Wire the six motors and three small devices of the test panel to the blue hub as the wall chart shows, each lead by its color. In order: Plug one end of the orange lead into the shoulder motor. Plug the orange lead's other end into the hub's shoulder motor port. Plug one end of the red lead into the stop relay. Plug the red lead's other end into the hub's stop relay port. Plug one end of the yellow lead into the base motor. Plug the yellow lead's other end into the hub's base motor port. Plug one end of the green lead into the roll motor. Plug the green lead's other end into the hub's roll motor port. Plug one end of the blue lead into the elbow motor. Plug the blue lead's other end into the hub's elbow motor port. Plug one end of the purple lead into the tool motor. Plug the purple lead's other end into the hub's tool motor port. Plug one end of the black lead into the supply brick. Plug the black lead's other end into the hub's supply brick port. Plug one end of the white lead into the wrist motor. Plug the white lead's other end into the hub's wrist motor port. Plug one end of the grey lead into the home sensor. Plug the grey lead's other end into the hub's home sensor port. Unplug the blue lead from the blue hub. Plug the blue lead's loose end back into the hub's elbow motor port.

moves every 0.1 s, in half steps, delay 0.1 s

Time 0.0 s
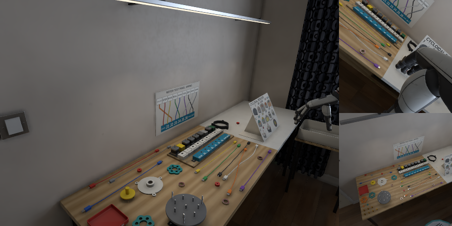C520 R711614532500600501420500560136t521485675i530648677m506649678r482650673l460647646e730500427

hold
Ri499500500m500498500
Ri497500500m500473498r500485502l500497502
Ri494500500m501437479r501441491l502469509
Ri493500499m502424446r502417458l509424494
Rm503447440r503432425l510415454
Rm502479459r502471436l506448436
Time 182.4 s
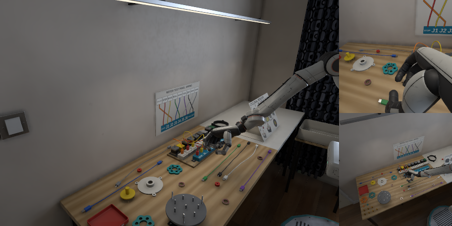C520 R556638489457576451424500565012t524543655i525591656m509562605r486557594l469556584e684521488

R491566489
R489576489500500500500
R490574487
R493564490
R496544493501502501500
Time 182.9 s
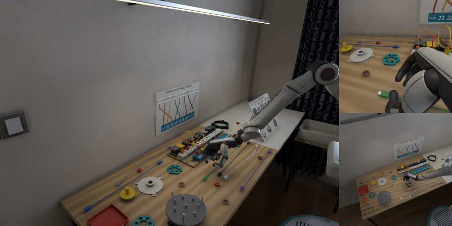C520 R553657486459576450424501565012t524543655i525591656m509562605r486557594l469556584e674531488

R499528496
R499510499
hold
hold
hold
R491500489
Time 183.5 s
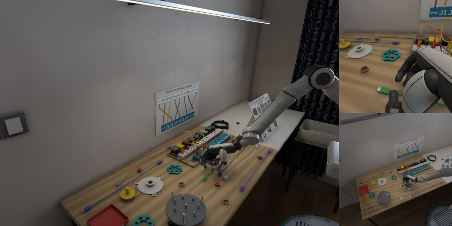C520 R552662485458576451424500565012t524543655i525591656m509562605r486557594l469556584e670536488

R481504476501498499500
R479512473
R481518476
R489526486
R496524493
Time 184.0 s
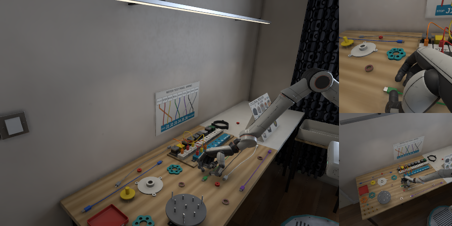C520 R548665481459577451423500564012t524543655i525591656m509562605r486557594l469556584e667540486

R501520499
R503512500
R503506500
hold
Rl501499501
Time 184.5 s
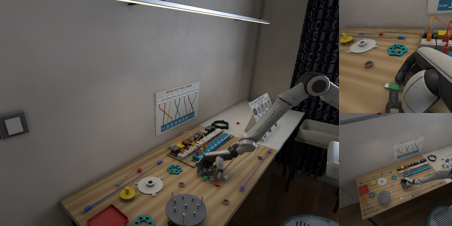C520 R546671479459577451424500565012t524543655i525591656m509562605r486557594l469556584e664544485

hold
Rt500504500i500497500
Rt500505500i501495500
hold
Rt500503500i501495500
Ri500495500
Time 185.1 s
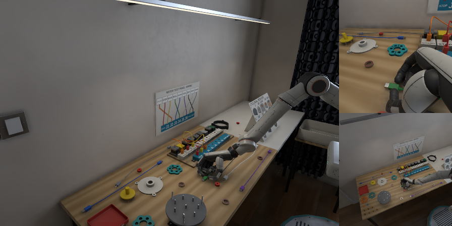C520 R546671479459577451424500565006t524547655i525587656m509562605r486557594l470555585e664544485

Rt500502500i500495500
Rt500503500i500495500
Rt500504500i500499500
Rt500501499i500498499r500500499l500500499
Rt500505496i501494496m500500497r500500496l500501497
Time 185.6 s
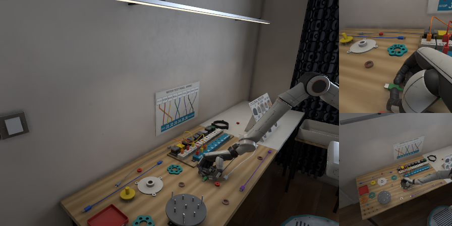C520 R546671479459577451424500565001t524550655i526582657m509562605r486557594l470555585e664543485

Rt501509495i502490494m500499495l501501496
Rt501511495i502489494r500500496l501501496
R501496501t501507497i501493497m500500495r500500496l501501496
R501488501t501505498i501495498m500500495r500500496
R503476500m500500496r500501496l501501497
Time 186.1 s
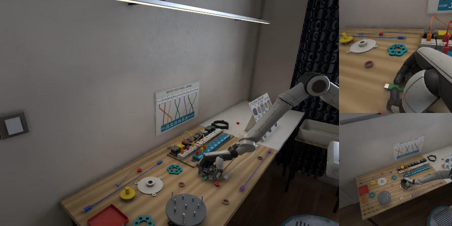C520 R546671479459577451424500565000t524550654i526581656m509561599r486557589l470557580e664543485

R503468500m500500496r500501496l500501497
R503468500m500500496r500501496l500501497
R501478501t501506497i501494497m500500496r500501496l500501497
Rm500501497l500501497
Rm500501497r499501497
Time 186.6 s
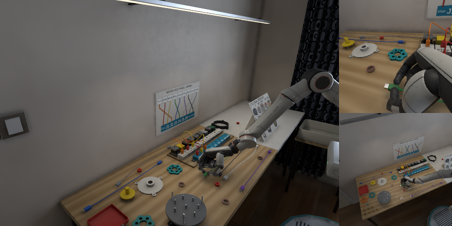C520 R546664479459577451424500565000t525550655i526581656m510562592r486558582l469558575e667539485

hold
R503494500m500502499r499502499
R506486500500496500500
R511476500501492501500
R517462503501488501500t501507497i501493497r500501499
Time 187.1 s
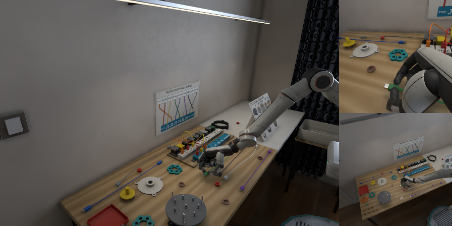C520 R547663479460577451422500563002t525550654i526581656m509564589r485560580l469559573e667539485

R523454503500484500500i501494498
R525446505501482499500i501493497
R528444505501480499500t501508496i502492496
R527440504500480500500t501510496i502491495
R530438504500478500500t501511495i502489494
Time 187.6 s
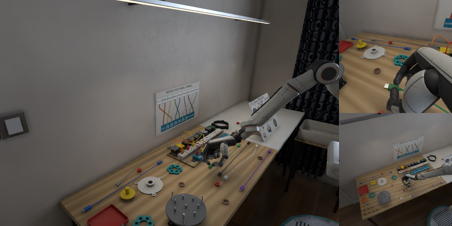C520 R552651480466578447415498552002t525550655i526581657m509564589r486561579l469559572e674530488

R531432503501476499500t502513495i502488494
R534426505501474499500t502514494i502487493
R542414505501468499500
R552406507501464499500
R567404507503462500500
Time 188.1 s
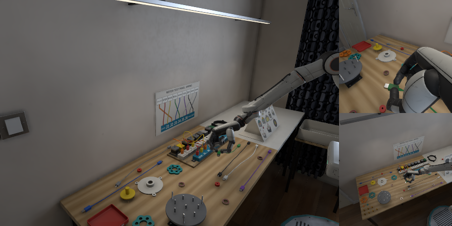C520 R563630480480579442404497529002t525550655i526581657m509564589r486561579l469559572e685520491

R579406508503460497500
R586408509503458497500
R588410511503458497500
R589410509503458497500
R588410508501458496500
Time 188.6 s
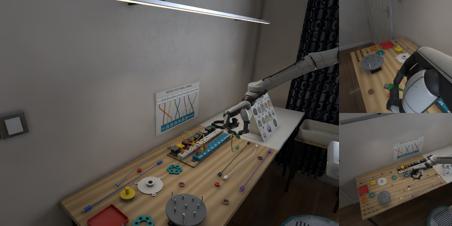C520 R585606482501582442400497494002t525550655i526581657m509564589r486561579l469559572e701510492

R586412509500458497500
R589410509501456499500
R588410508503458497500
R585414511501458496500
R560440539499466493500
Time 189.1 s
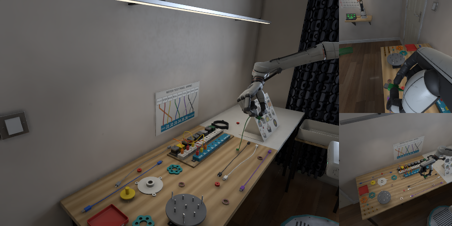C520 R609583485521584450409498459002t525550655i526581657m509564589r486561579l469559572e712505491

R529472571496476490500
R495510596493486490500
R470536608491494492500
R460548609
R460550609
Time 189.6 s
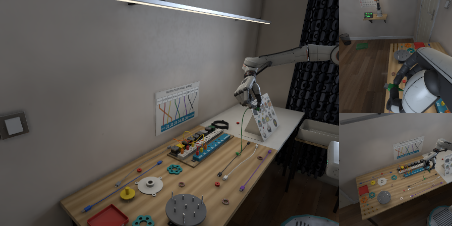C520 R612580504532582452416501446002t525550655i526581657m509564589r486561579l469559572e703511501

R461548608
R462544601503498503500
R478528562
R493510521
hold
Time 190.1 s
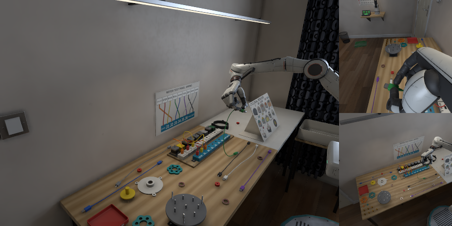C520 R602592530533581451416501445002t525550655i526581657m509564589r486561579l469559572e688531519

Rt501512494i502489494m500500499
R501500501501500501500t501508496i502493496r500501499l500501499
Rt500506497i501494497
hold
R499502507501500504500l501500500
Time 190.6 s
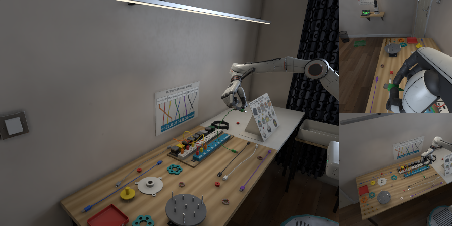C520 R602592530532582452416501445002t525550655i526581657m510564588r486561579l468560571e688531519

R483520537504498513500
R468536561509498523500t501507497i501493497
R465540550512498531500
R472532523514500537500t501509496i501492496
R475526509516502538500t501510495i502491495
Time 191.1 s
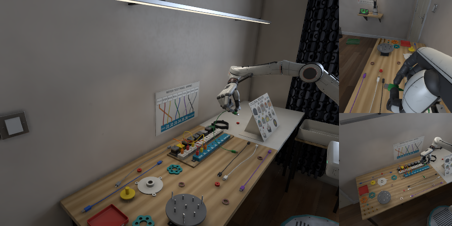C520 R594600540518589458418489443002t525550655i526581657m510564588r486561579l469560572e686536523

R473528510520502539500t501511494i502489494
R472530511524504538500t501513494i502488493
R473530510526504537500t502514493i503487492
R475528509527504535500
R473528507530504532500i503487493
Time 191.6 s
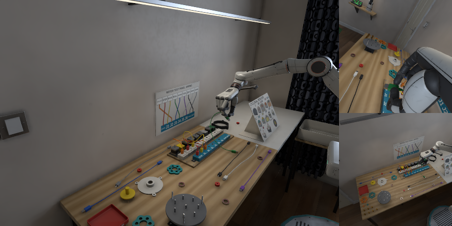C520 R585609543485596475423473441002t525550655i526581657m510564588r486561579l469560572e691528519

R475528506533506529500
R475528506534506528500
R476526507536504527500
R476526507536502524500
R477526506535502521500
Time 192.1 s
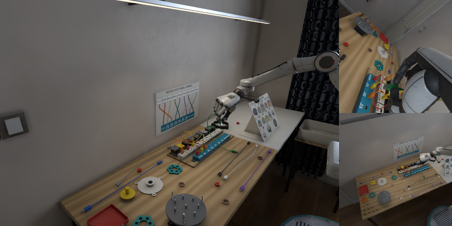C520 R576617547461592504428472436001t525550655i527581657m510564588r486561579l469560572e695521513

R479524504535504518500
R480522503534502517500
R482520504533502515500
R483520506531502514500
R483520503531500511500
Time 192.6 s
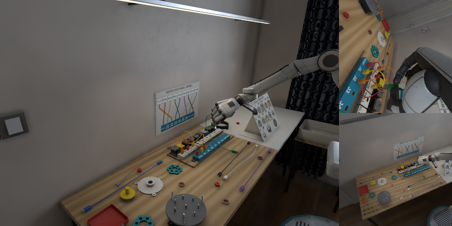C520 R570622550449581529430480431001t525550655i527581657m510564588r486561579l469560572e695519509

R483522503530500510500
R482522504530500510500
R477530511528498508500
R463540520525498506500
R445560536516498504500
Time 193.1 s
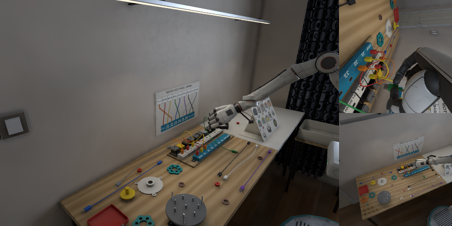C520 R562629554442564550432495427001t525550655i527581657m510564588r486561579l469560572e691521507

R437570541
R449570534501500501500
R463562520
R479544507
R489528503
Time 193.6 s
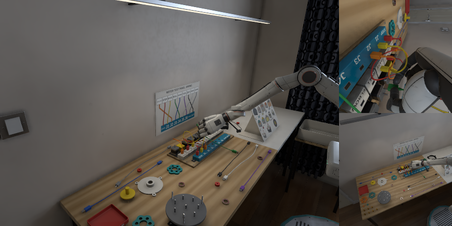C520 R548647562442562553432499426001t525550655i527581657m510564588r486561579l469560572e677539514

R496512499
Rt501510496i501490495
Rt501507497i500493496
hold
Ri500493497
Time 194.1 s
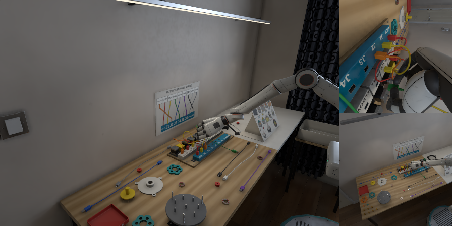C520 R547650562441561553432498426002t524550655i527581657m510564588r486561579l469560572e675542515

hold
hold
hold
R503506500503498503500
R503514500
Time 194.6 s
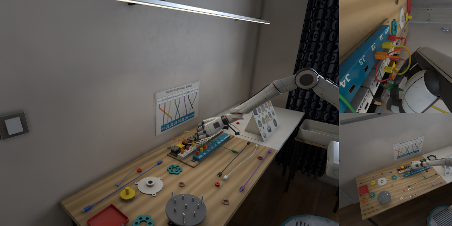C520 R547650562441561553433498426002t525550655i526581657m510564588r486561579l469560572e675543515

R503522500503496503500t501508497i502492496
R500520500503496503500t500507497
R503518500i501493496
R503510500
R501504501t501508497i501492496
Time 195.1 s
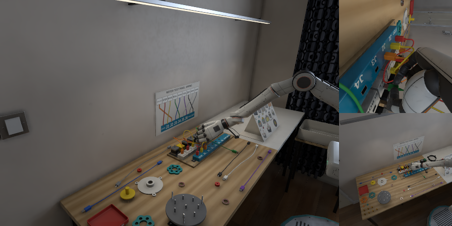C520 R547656562438559552434499425002t524550655i526581657m510564588r486561579l469560572e673546516

Rt501510496i502491495l500499501
R503504500t501511495i502489494
Rt501512494i502488494
R503502500t502514494i503487493l501500500
Rt502515493i503486492
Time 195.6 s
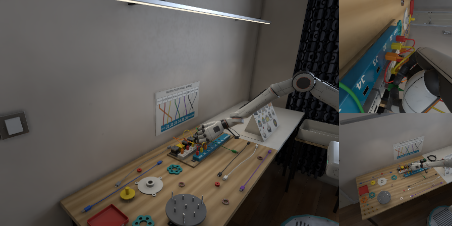C520 R547656562438559552434498425002t524550655i526581657m510564588r486561579l468559572e673547517

hold
Ri502485492
hold
hold
hold
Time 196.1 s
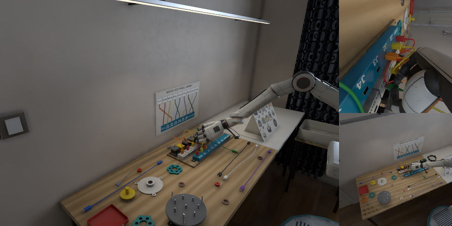C520 R547656562438559552434498425002t524550655i526581657m510564588r486561579l469559572e673547517

R503502500
hold
R503504500
hold
R503506500
hold
R503506500
hold
R503508500
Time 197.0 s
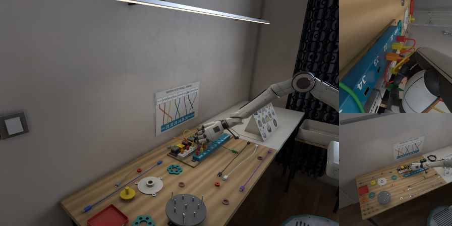C520 R547657562438559552434498425001t524550655i526581657m510564588r486561579l469559572e673547517

hold
hold
R503504500
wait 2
R504502501t502514494i503487493m500499502r500499501l500500501
R504498501t501508496i501494496m500498507r499500504l500500504
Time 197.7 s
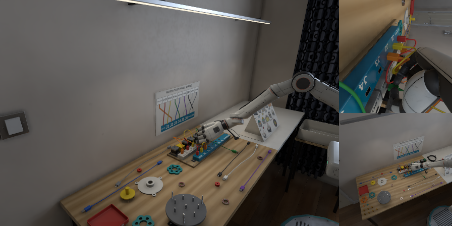C520 R547657562438559552434498425001t524550655i526581658m510564588r486561579l469559572e673548517

R503496500t500501498i500501498m499497511r500497511l501497509
R503494500t500498499i499504499m499500509r500498508l502497510
R500486503i500504500m500500505
R499478504m500500503r500500503l501499504
R496476507499500501500i500502500m500500503
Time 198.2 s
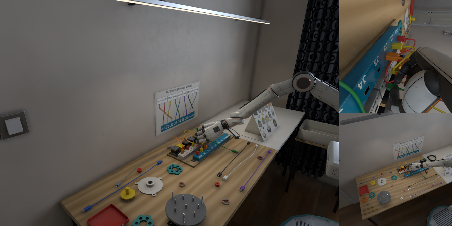C520 R547657562438559552434498425002t524550654i525584656m509562599r486559589l470556582e673547517

R494480509497500503500i499500500m500500503r500500503
R496488507i500499500m500500503r500499502
Rm500500503r500499502
hold
hold
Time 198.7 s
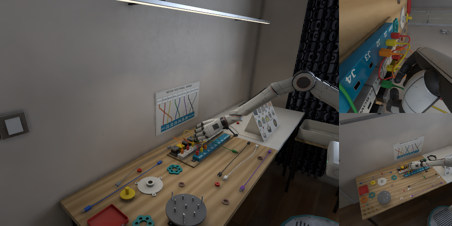C520 R545653564438559552434497425004t524548654i525586657m509561605r486558593l470555585e674546517

Rt500505500i500495500
R499496499
Ri501494499
Rt500503500i501494499
R503500500t500503500i501495500
R504504501t500503500i500495500
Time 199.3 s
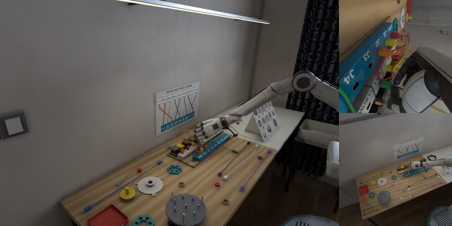C520 R545653564438559552434497425000t525553655i526579657m509561605r486557593l470555585e674546517

R504508501t500499500i500499500
R506510500t501507496i501493496m500500498r500500499l500500498
R506514500t502515493i503486492m500500495r500500496l501500496
R507518501t503519490i504481489
R507520501m500500495r500500496l501501496
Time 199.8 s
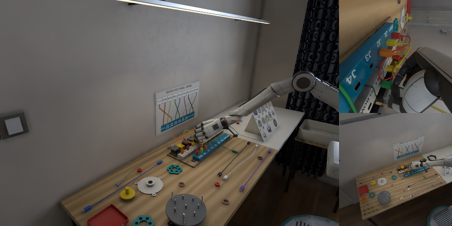C520 R545653564437558552435497424000t524555654i527576656m509562603r486557592l470555583e673547517

R507524501i503482489m500500496r500500496l501501496
R506526500m500500496r500501496
R507526499m500500496r500501496l500501497
R507524499m500500496r500501496l500501497
Rm500500496r499501496l500501497
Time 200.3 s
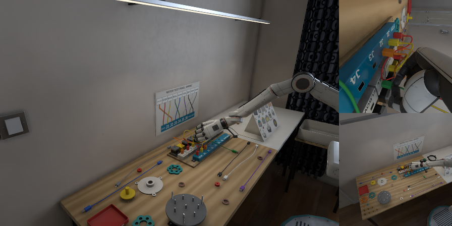C520 R545655564437558552435496424000t524556654i526576656m509562596r486558585l470557577e673548518

Rm500501496r499501497l500501497
hold
Rm500502498r500502498l500501498
hold
R507518499t503515492i503485491m500501500r500501500l500501500
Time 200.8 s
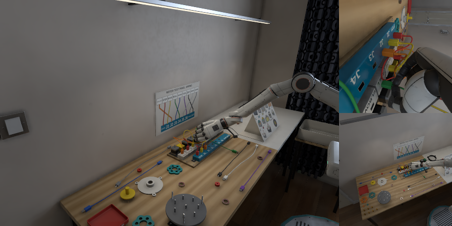C520 R545655564437558552435496424000t524556654i526576656m509564590r486560580l469559572e673548518

R507510499t502504497i501496496m500499506r500499502l500500504
R510506499t501492500i499510500m500496509r500497509l501497510
R511504497t500487502i498514501m499499513r500497512l501497507
R517492489t500485502i497515502m500497506
R528478477t500491501i498510501m500500503r500501504l500500502
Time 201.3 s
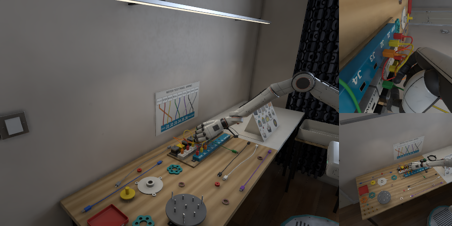C520 R546655563438559551434497425006t524547655i526587656m509561602r486557591l469556581e673547517

R544456467499500501500t500498500i499502500m500501503r500500502l500500502
R558440456492498503500l501500502
R561436453482494502500t500502500i500498500r500500501l501500502
R555438459470488502500
R551454469463486497500l500499502
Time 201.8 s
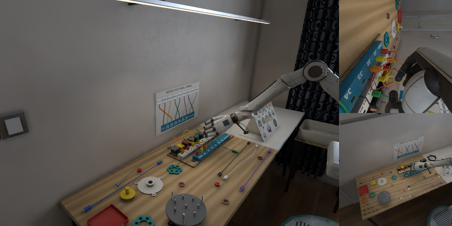C520 R559642553435562544437489423013t524542655i524592657m509562605r486557594l470556583e682532513

R556470474460484492500
R563484476460484486500
R569492476459482482500
R572498476462482476500
R572500476464480471500
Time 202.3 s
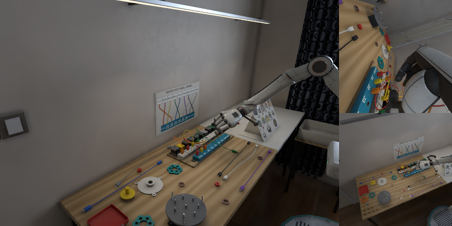C520 R576637543438578510446467423012t524543655i524591657m509562605r486557594l469555585e690527517

R569500476467480468500
R572502476470478462500
R573500474476478456500
R571500474481478453500
R568502474487476451500
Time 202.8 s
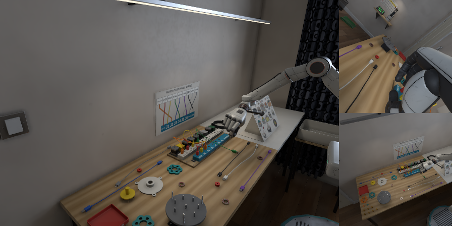C520 R596638535468592479449465422012t524543655i524591657m509562605r486557594l469555585e692529521

R568502474491476446500
R563500476498478445500
R562502474502478443500
R554500477507482450500
R544500481508486458500
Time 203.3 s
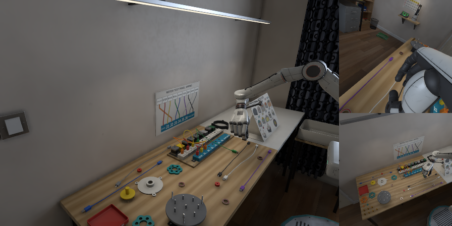C520 R616639528518595475453486413012t524543655i524591657m509562605r486557594l469555585e686533520

R531500488508490469500
R523500491506492477500
R513498496504494487500
hold
hold
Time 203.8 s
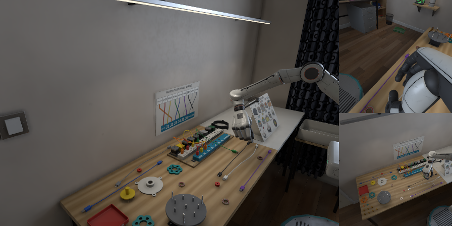C520 R623639526540590482458501409012t524543655i524591657m509562605r486557594l469555585e682535517

hold
hold
hold
R503500497
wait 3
B504500500
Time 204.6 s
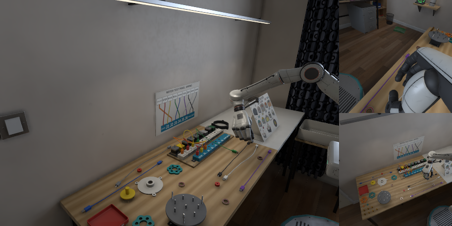C520 R623639525540590482458501409012t524543655i524591657m509562605r486557594l469555585e682535517

B517498500
B532495500
R499502504499500499500 B542494500
B543494500
B537495500
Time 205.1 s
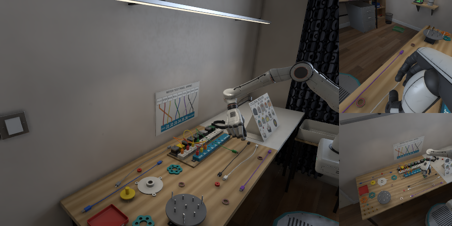C520 R613639535541590482458501409012t524543655i524591657m509562605r486557594l469555585e674535526

B522497500
hold
hold
hold
hold
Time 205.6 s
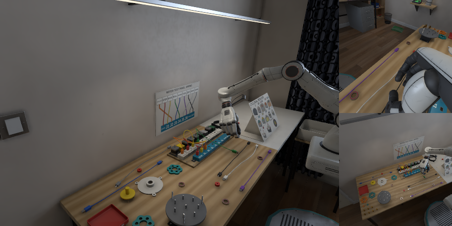C520 R608639541540590482458501409012t524543655i524591657m509562605r486557594l469555585e666535533

hold
hold
hold
R496516507
R485538516
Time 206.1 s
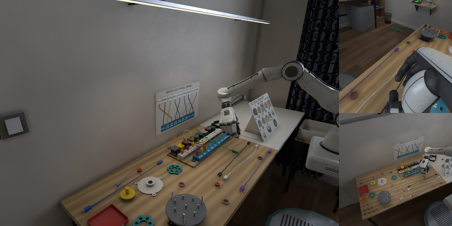C520 R607639541541590482458501409012t524543655i524591657m509562605r486557594l469555585e666536533

R475564526499500499500
R469576531
R473574530500502503500
R479560524
R485542516
